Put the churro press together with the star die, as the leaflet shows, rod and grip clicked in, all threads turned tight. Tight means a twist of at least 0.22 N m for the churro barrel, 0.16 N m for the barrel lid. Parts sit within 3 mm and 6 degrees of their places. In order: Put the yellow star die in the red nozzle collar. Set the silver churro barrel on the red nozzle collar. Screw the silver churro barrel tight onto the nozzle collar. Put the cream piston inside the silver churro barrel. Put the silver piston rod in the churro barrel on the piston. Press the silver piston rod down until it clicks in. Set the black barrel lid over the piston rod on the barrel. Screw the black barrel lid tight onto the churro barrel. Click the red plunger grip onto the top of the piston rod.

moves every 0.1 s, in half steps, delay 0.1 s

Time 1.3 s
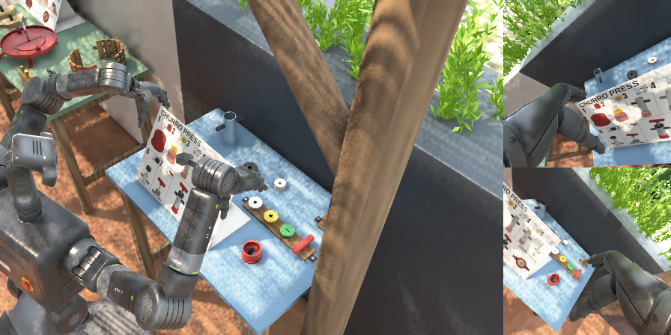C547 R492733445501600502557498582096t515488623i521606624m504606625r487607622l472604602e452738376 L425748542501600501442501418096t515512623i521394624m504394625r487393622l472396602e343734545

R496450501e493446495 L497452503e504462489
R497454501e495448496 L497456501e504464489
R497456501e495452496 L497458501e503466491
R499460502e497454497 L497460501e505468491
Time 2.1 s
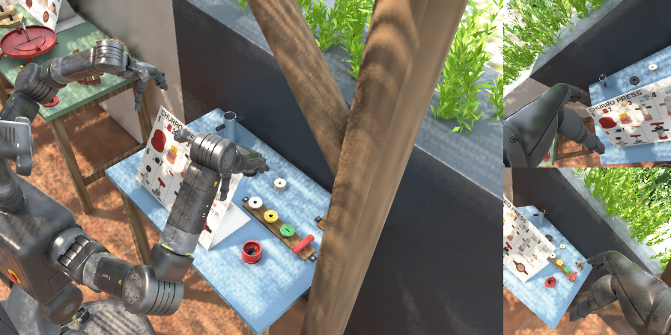C547 R492715445500600502557498582096t515488623i521606624m504606625r487607622l472604602e449718374 L425731542500600501442501418096t515512623i521394624m504394625r487393622l472396602e343720542

R497454501e499452497 L497456501e505464493
R497456501498500499500e498452499 L497458501e506466494
R499458502e500454500 L499460504e506468494
R499458504e500456500 L499460504e508468494
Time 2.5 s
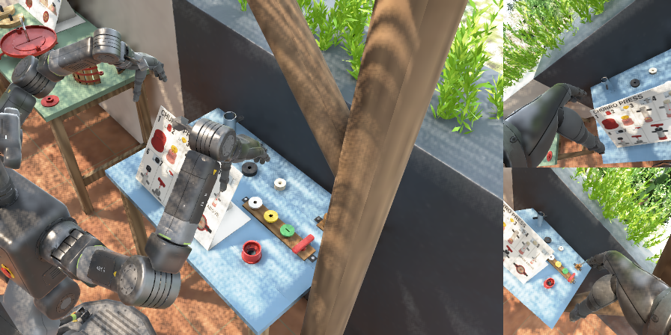C547 R492707446500600501557499582096t515488623i521606624m504606625r487607622l472604602e448708374 L425723543501600501442501418096t515512623i521394624m504394625r487393622l472396602e344713541

R499456504e501456498 L499458502e508468494
R499454504e501454498 L497456501e510468495
R497454501e501454498 L497456501e510468495
R497460501e501460498 L497462501497500501500e511472498
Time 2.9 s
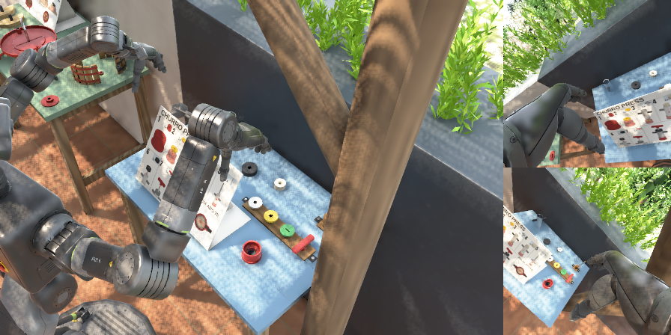C547 R492699446500600501557499582096t515488623i521606624m504606625r487607622l472604602e448699374 L426714543500600501443501418096t515512623i521394624m504394625r487393622l472396602e345707540

R497468501499500502500e504466495 L497468501e511478499
R497478501e506478496 L497478501e511488499
R497488501 L499488502e511500499
Le510508497
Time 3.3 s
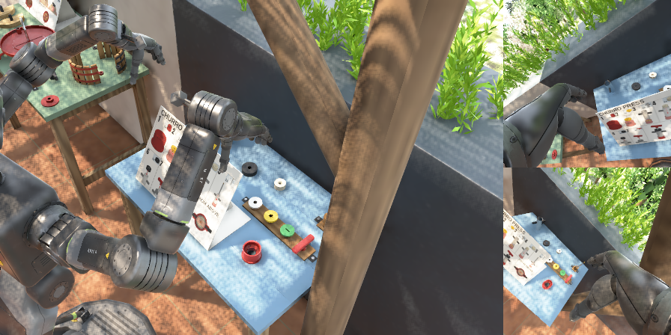C547 R492692446500600501557500582096t515488623i521606624m504606625r487607622l472604602e449691373 L426708543500600500443500418096t515512623i521394624m504394625r487393622l472396602e347702540

hold
hold
hold
hold
